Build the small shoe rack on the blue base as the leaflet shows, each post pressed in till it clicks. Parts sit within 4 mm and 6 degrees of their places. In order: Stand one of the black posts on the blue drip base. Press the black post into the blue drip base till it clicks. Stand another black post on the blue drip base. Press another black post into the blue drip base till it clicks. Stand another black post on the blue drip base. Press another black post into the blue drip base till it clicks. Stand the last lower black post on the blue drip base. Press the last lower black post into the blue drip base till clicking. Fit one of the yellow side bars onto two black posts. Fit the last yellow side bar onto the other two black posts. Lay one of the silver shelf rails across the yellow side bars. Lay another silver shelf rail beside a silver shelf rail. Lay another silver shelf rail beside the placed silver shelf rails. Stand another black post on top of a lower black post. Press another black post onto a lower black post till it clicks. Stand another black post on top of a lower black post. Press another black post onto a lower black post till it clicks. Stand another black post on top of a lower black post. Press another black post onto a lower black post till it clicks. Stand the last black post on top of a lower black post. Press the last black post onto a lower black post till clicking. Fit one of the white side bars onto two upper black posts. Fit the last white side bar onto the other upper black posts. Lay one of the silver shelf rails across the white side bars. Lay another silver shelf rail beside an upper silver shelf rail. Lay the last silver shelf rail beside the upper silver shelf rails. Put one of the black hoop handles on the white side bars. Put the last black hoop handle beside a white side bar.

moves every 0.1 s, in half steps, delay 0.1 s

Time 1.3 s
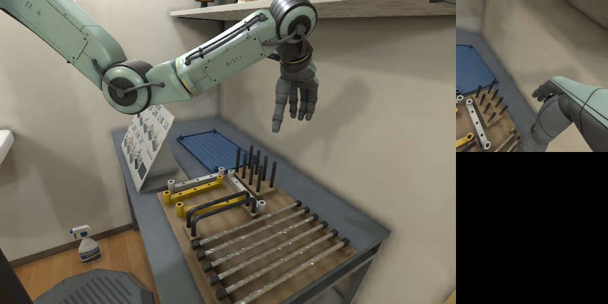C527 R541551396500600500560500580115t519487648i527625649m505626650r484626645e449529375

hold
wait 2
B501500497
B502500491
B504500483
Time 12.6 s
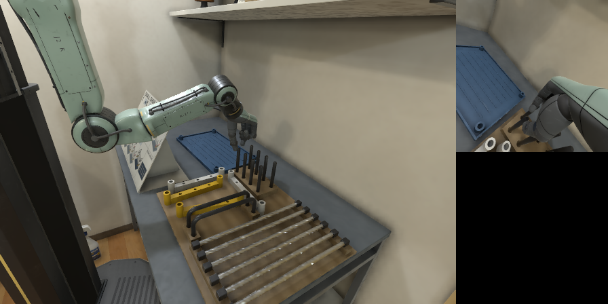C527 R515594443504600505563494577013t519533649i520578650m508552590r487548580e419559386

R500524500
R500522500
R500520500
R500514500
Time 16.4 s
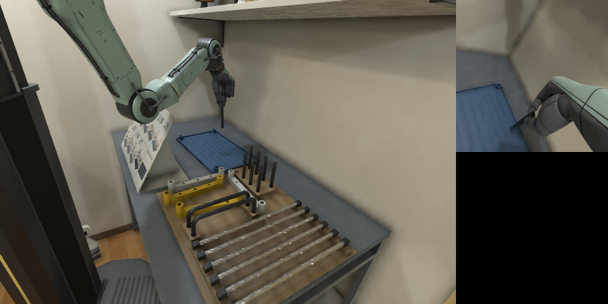C527 R496573507507600496546501589000t519543649i522569650m508554575r486551567e436550418

R477516597504496500500t504514496i502488496
R480524596506496501500
R483532595507496503500
R485538589507496503500
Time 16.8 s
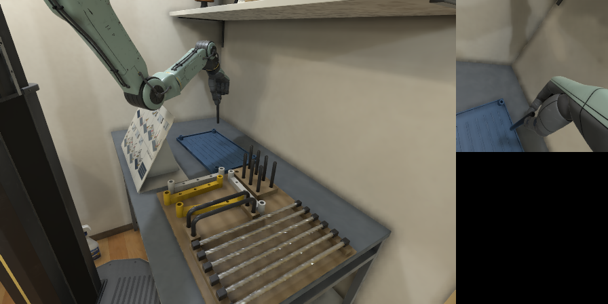C527 R491577532506600498542499591000t520543649i522569650m508554575r486551567e438542433

R487544586507498503500
R490548574509498504500
R495546557510500502500
R498542534508500501500
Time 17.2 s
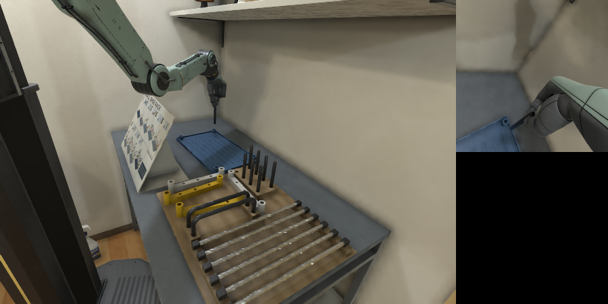C527 R488586548503600501541498591000t520543649i522569650m508554575r486551567e439537441

R499534513506500502500
R502522501506500502500
R503510499
hold
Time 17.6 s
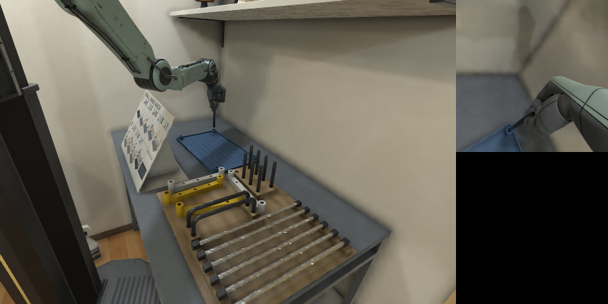C527 R487593553502600505541495591000t520543649i522569650m508554575r486551567e440534444

hold
hold
R499502497
R498506495
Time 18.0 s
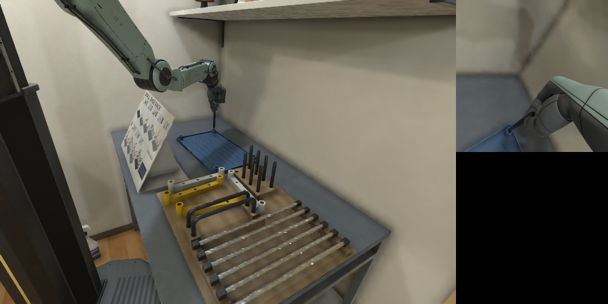C527 R487593553502600506541494591000t520543649i522569650m508554575r486551567e440535444

R499508497
R500508500
R500510500
R500512500
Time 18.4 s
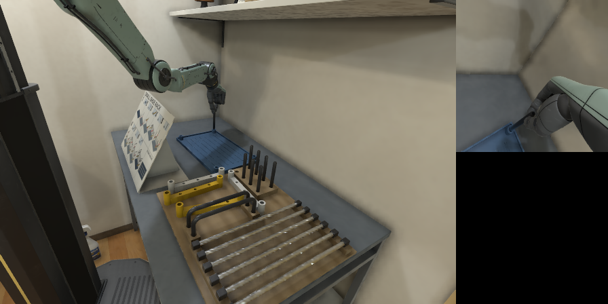C527 R487596553502600506541494591000t520543649i522569650m508554575r486551567e440535443

R500510500
R500508500
R500510500
R500512500498500499500
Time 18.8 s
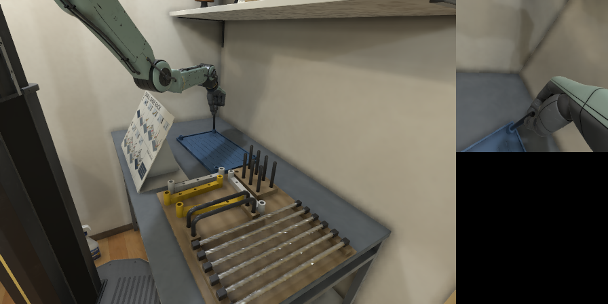C527 R487598553502600506541494591000t520543649i522569650m508554575r486551567e440535443

R500510500
R500510500
hold
hold
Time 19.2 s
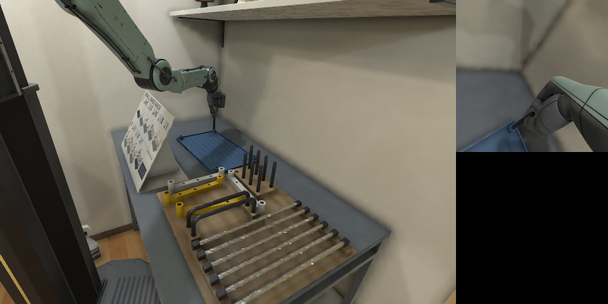C527 R487600553502600505541495591000t520543649i522569650m508554575r486551567e440534444

hold
Rt502507498i501494498
Rt499500500i500499500
Rt500499500i500501500
hold
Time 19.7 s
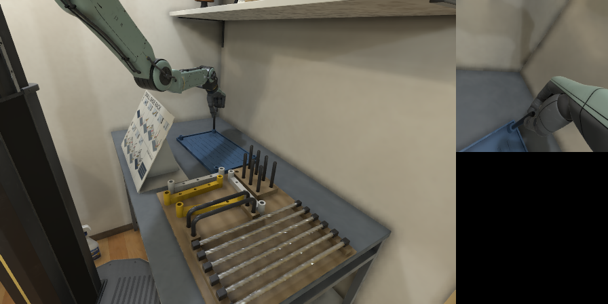C527 R487600553502600505541495591001t519542649i521570650m508554575r486551567e440534444

Rt501499500i500501500
hold
Rt500495500i499505500m500500501r500500501
Rt500492500i499508500m500500502r500498506
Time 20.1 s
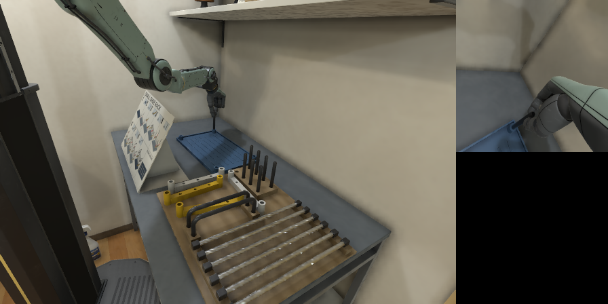C527 R487600553502600505541495591003t520541649i522571650m508554575r486551567e440534444

Rt500494500i499507500m500498508r500499506
Rm500499505r500499506
Rm499499509r500499506
Rr500499506
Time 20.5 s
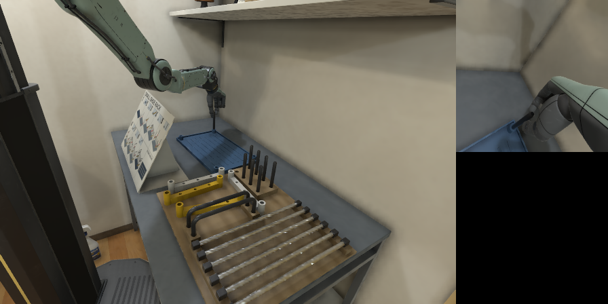C527 R487600553502600505541495591013t519534649i520579650m509552581r486550573e440534444

R500492500m500500506
R500478500
R497470497m500500502
R495468491
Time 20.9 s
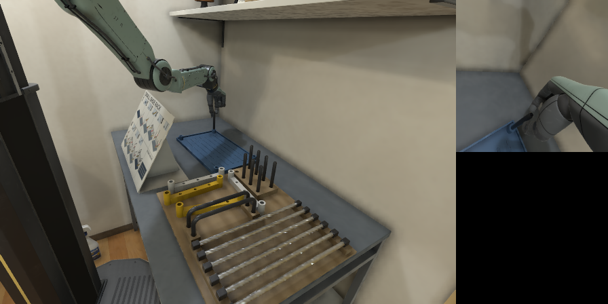C527 R487598553502600505541495591013t520534649i520579650m508552588r486549579e440534444

R494476484m500500501
R491486476
R491498476r500499501
R495504487
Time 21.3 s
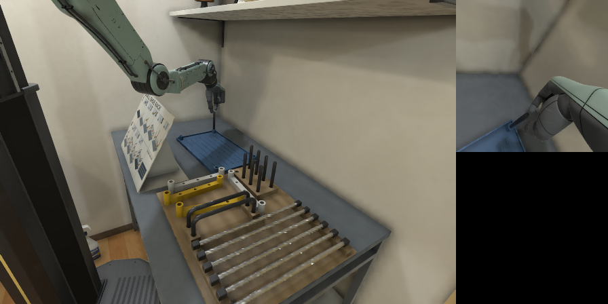C527 R486593550502600505541495591013t520534649i520579650m508552589r486549579e438538440

R498510495
R499512497
R499516497
R500520496
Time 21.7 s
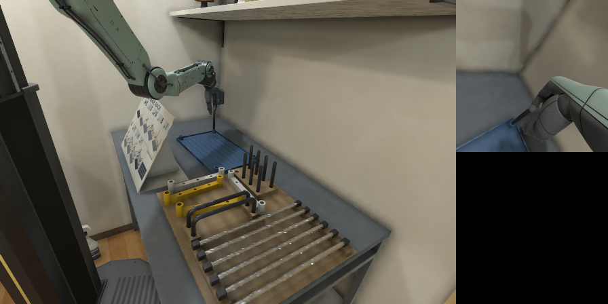C527 R485594548502600506541494591013t520534649i521579650m508552589r486548580e437539438

R498526495
R498532495
R498534495
hold
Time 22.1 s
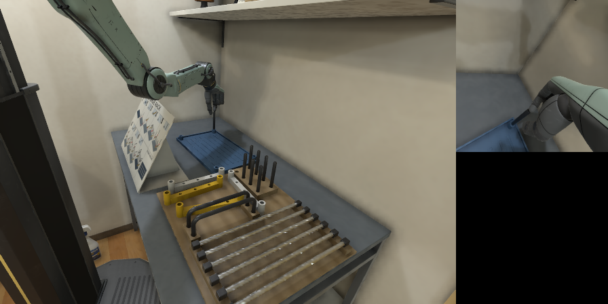C527 R485594548503600507541492591012t520534649i521578650m508552589r486548580e437540438

hold
hold
hold
Ri499502501
Ri499503501
hold
hold
Ri499504501
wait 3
Ri499504502
hold
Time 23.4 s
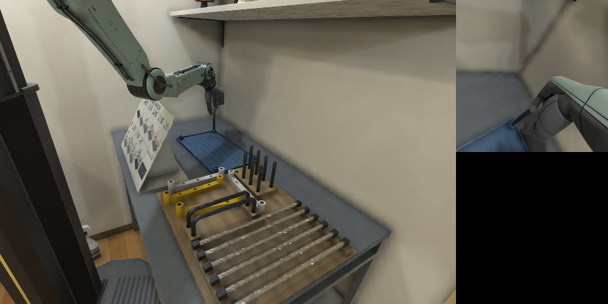C527 R485594548503600508541491591012t519534649i520578650m508552589r486548580e437540437

hold
R497514497i499505501
R499496497
R503474497491502500500i499504500
R506450487491506500500i500501500
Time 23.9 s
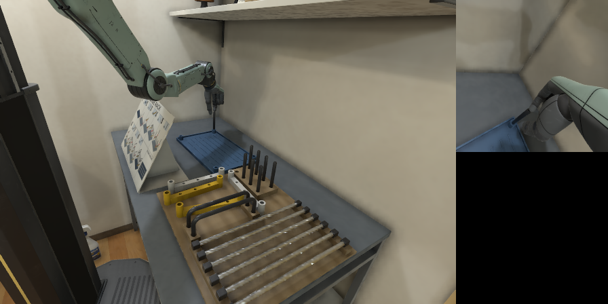C527 R485593547502600505541494591014t519534649i520581651m508552589r486548580e437540437

R511440459489510500500i500498499
R520446430486512496500i501497499
R524456415486512496500
R527464407487512499500i500499500
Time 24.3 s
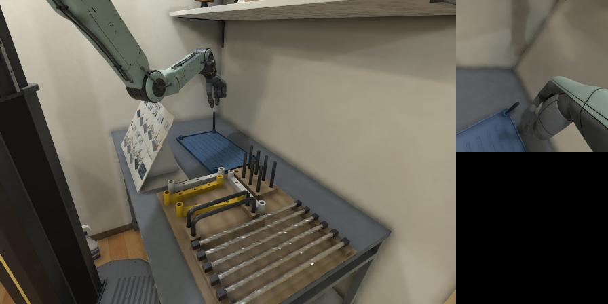C527 R488581536504600497548500588013t520534649i520580650m508552589r486548580e437541435

R528472401489512500500
R527478398492512499500
R528486396494510499500
R530494395496510500500
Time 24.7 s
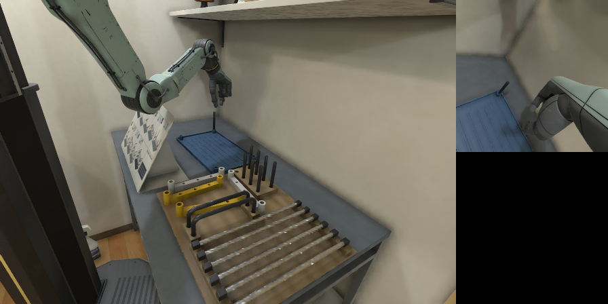C527 R494575515505600492555504583013t520534649i520579650m508552589r486548580e436547425

R533502394496510500500
R533506394498508499500
R532510396498508499500
R532512396500508500500
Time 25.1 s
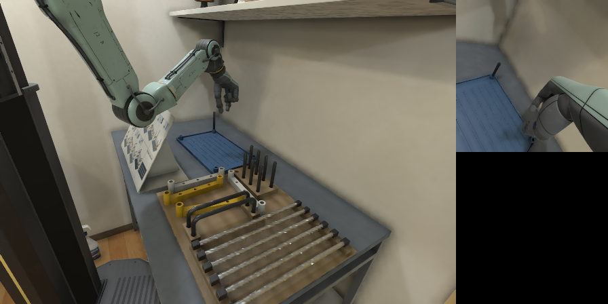C527 R501575492504599491561505579013t520534649i520579650m508552589r486548580e434553412

R534514397503508499500
R533518399503506499500
R533520399503506499500
R533522399504506500500
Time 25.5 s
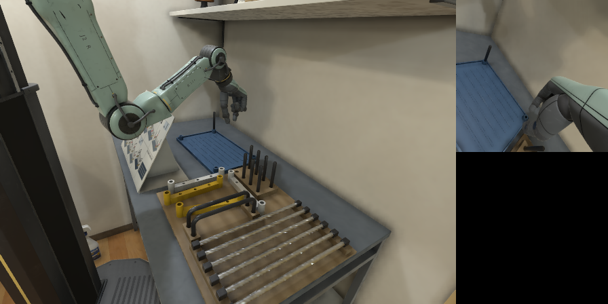C527 R509579467504600493565502576013t520534649i520579650m508552589r486548580e428557397

R533524399504506500500
R534526401504506500500
R533530405507506499500
R530532411509506500500
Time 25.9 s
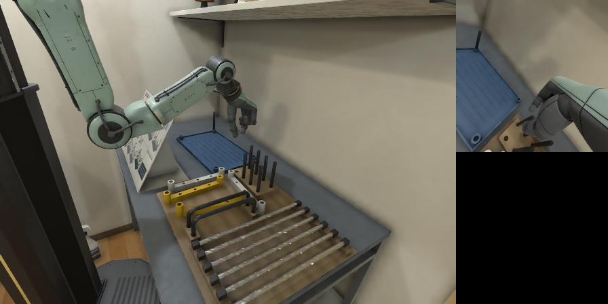C527 R515584448504600498568499573013t520534649i520579650m508552589r486548580e424559390

R524532425507506499500
R517532446507504499500
R510532472
R504532491500502500500
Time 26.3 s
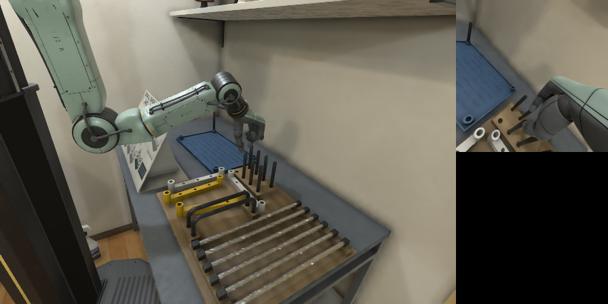C527 R520591433505600504570494571013t519534649i520579650m508552589r486548580e420559386

R500530500
R500528500
R500528500
R500524500
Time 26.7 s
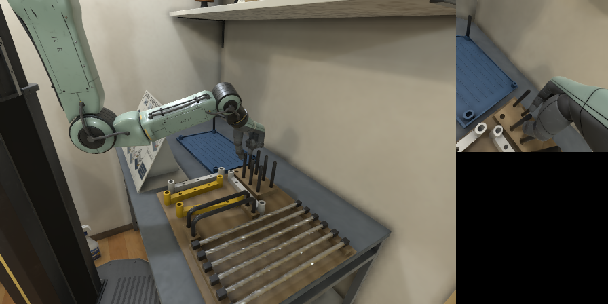C527 R520598433504600504571494570013t520534649i520579650m508552589r486548580e418559385

R500514500
hold
hold
Rt500502500i500497500
Rt500506500i501494500
